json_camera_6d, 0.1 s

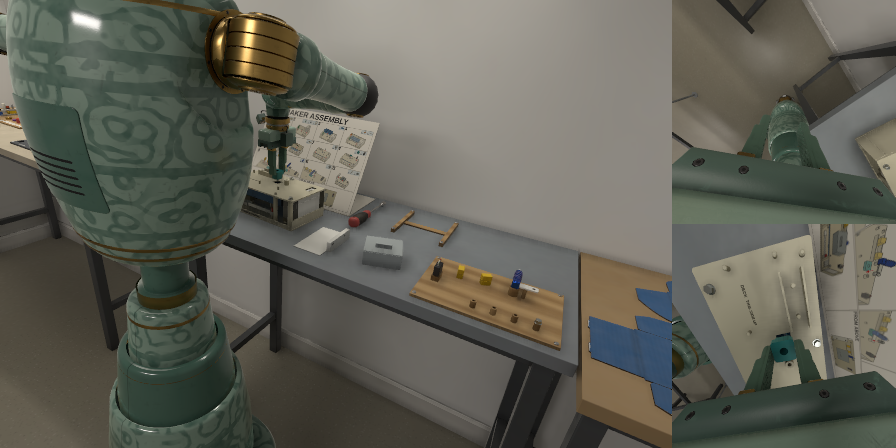R -173 -161 1143, -7 90 42, 56 -32 76, 29. L -569 -239 1156, -7 91 42, 99 1 14, 38. Base. Camera 1332, 7 -91 -42
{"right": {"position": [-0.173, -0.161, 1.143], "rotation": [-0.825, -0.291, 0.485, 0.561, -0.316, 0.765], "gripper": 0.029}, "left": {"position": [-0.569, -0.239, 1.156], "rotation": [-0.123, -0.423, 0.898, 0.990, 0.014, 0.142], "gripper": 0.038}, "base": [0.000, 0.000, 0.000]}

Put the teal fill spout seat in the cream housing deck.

{"right": {"position": [-0.172, -0.160, 1.144], "rotation": [-0.824, -0.298, 0.483, 0.561, -0.305, 0.770], "gripper": 0.000}, "left": {"position": [-0.569, -0.239, 1.155], "rotation": [-0.123, -0.423, 0.898, 0.990, 0.014, 0.142], "gripper": 0.038}, "base": [0.000, 0.000, 0.000]}
